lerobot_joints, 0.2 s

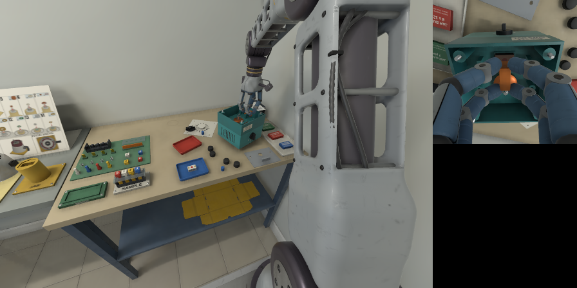R joints 18 29 86 0 65 -128, 880 -185 180, 0 0 -100, -34 94 0, 6, tips 19 -11 146, 18 11 146, -18 11 146, -18 -11 146. Torso joints 319. Base. Head -19 39. Camera 321 162 503, 74 -26 -63, -33 -94 0
{"j1.pos": 17.9, "j2.pos": 28.9, "j3.pos": 85.7, "j4.pos": -0.1, "j5.pos": 65.1, "j6.pos": -127.5, "grip.pos": 5, "thumb_x.pos": 18.8, "thumb_y.pos": -10.6, "thumb_z.pos": 146.3, "index_x.pos": 18.4, "index_y.pos": 11.4, "index_z.pos": 146.0, "middle_x.pos": -18.4, "middle_y.pos": 11.4, "middle_z.pos": 146.0, "ring_x.pos": -18.4, "ring_y.pos": -11.4, "ring_z.pos": 146.0, "t1.pos": 319.1, "forward.pos": 0.0, "left.pos": 0.0, "turn_left.pos": 0.0, "pan.pos": -19.1, "tilt.pos": 38.8}

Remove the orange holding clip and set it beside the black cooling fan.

{"j1.pos": 16.4, "j2.pos": 28.7, "j3.pos": 84.0, "j4.pos": -0.1, "j5.pos": 67.1, "j6.pos": -125.0, "grip.pos": 0, "thumb_x.pos": 17.5, "thumb_y.pos": 11.5, "thumb_z.pos": 135.1, "index_x.pos": 19.4, "index_y.pos": -18.6, "index_z.pos": 128.9, "middle_x.pos": -18.4, "middle_y.pos": -18.4, "middle_z.pos": 128.3, "ring_x.pos": -18.4, "ring_y.pos": 18.6, "ring_z.pos": 128.1, "t1.pos": 319.1, "forward.pos": 0.0, "left.pos": 0.0, "turn_left.pos": 0.0, "pan.pos": -19.2, "tilt.pos": 38.8}
